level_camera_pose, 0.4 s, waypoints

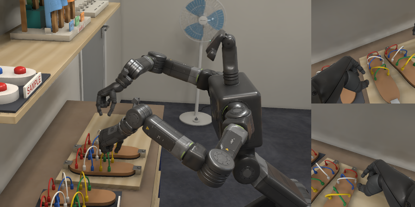R -192 737 1738, -4 91 -42, -99 0 11, 9, tips 15 30 124, 15 64 126, 6 44 74, -10 40 66, -22 39 59. L -140 760 1449, 1 93 36, 100 1 -4, 10, tips 15 -29 125, 15 -64 125, 7 -44 74, -10 -40 66, -21 -39 60. Base. Camera 911, 1 37 93, 100 -3 0
R452684685496591458401500511009t500500500i500500500m500500500r500500500l500500500 L465690612501593536600501496010t500500500i500500500m500500500r500500500l500500500 B500500500

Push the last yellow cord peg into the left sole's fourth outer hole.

R460680698497593462401501510009 L474680606503593538600500490010m500500499
